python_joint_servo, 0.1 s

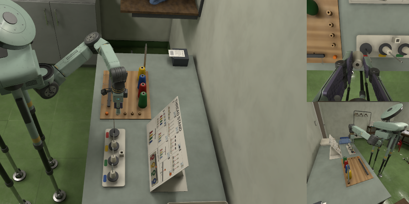R joints -22 113 71 109 62 99 107, 553 -264 1006, 0 1 -100, -35 -94 0, 23. Torso joints 614. Base. Camera 230 -1210 2187, 33 58 -74, 91 -41 8
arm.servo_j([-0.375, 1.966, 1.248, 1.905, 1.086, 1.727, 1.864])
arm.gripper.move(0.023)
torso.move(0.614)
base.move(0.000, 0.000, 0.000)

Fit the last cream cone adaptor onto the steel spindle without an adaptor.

arm.servo_j([-0.329, 1.972, 1.257, 1.896, 1.083, 1.714, 1.832])
arm.gripper.move(0.015)
torso.move(0.615)
